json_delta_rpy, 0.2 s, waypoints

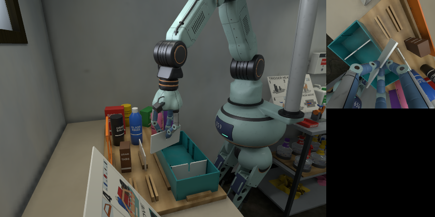R 454 211 179, 5 0 -100, 41 -91 2, 0, tips 0 -10 146, 6 4 145, -5 4 146. Base. Camera 616 726 455, -27 -90 -33, -96 29 0

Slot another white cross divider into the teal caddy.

{"arm": {"position": {"x": -19.1, "y": -13.8, "z": -2.0}, "rotation": {"roll": 0.5, "pitch": 0.0, "yaw": -9.0}, "grip": 0.03, "thumb": {"thumb_x": 0.0, "thumb_y": 14.9, "thumb_z": -8.4}, "index": {"index_x": -16.7, "index_y": -10.5, "index_z": -11.5}, "middle": {"middle_x": 16.0, "middle_y": -10.1, "middle_z": -12.0}}, "base": {"forward": -0.1, "left": -0.2, "turn_left": 0.0}}
